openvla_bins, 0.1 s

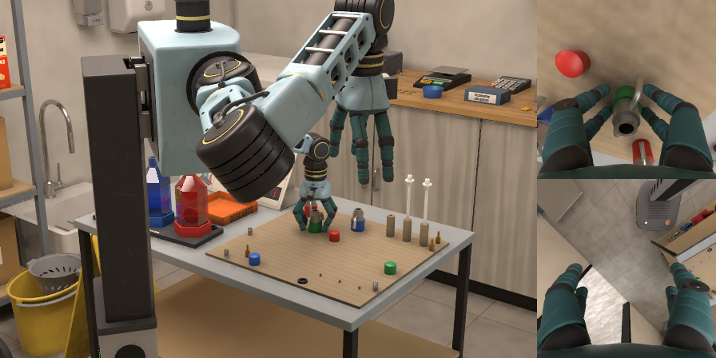R 137 -28 1145, 1 94 33, -25 -32 92, 112, tips 19 -66 131, 19 66 131, -19 66 131, -19 -66 131. L 127 123 2090, 1 94 33, -97 -6 21, 42, tips 19 29 131, 19 -29 131, -19 -29 131, -19 29 131. Base. Camera 839, -1 -94 -33

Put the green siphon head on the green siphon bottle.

128 128 128 128 128 128 255 128 128 128 128 128 128 128 128 128 128 128 128 128 128 128 128 128 128 91 128 126 128 128 130 128 128 130 128 128 126 128 128 128 128
